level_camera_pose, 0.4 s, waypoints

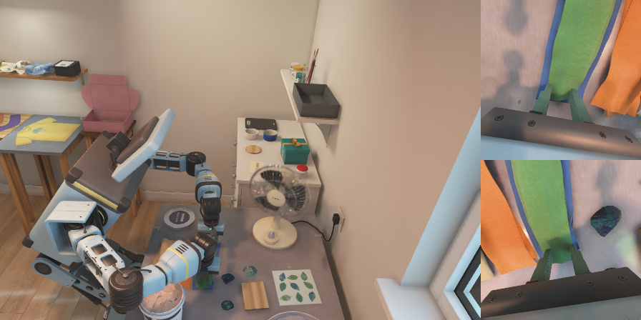R -74 1108 903, 0 100 6, 100 0 -4, 34. L -65 1110 1101, 0 100 -6, -100 0 4, 34. Base. Camera 1129, 3 52 86, 100 -6 0
R482777476500600506600500496034 L484777525500600494400500504034 B500500500

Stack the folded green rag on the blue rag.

R482778476500600506600500496027 L484778525500600494400500504028
